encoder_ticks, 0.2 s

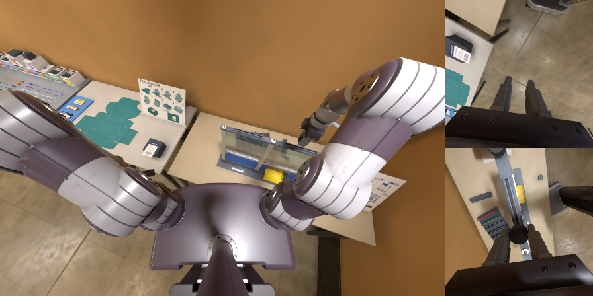R joints 31 6 25 108 0 42 -99, 345 -354 1272, 0 0 -100, -93 37 0, 35. L joints 54 -7 44 135 68 -6 -32, 172 385 1182, 3 22 -98, -100 -1 -4, 28. Torso joints 974. Base. Head 0 62. Camera 6 4 1831, 47 0 -88, 0 -100 0
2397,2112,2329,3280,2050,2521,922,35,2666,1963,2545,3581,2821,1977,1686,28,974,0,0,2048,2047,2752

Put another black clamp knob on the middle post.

2399,2112,2329,3280,2051,2521,919,0,2666,1960,2546,3582,2821,1977,1687,28,974,17,47,2048,2049,2752
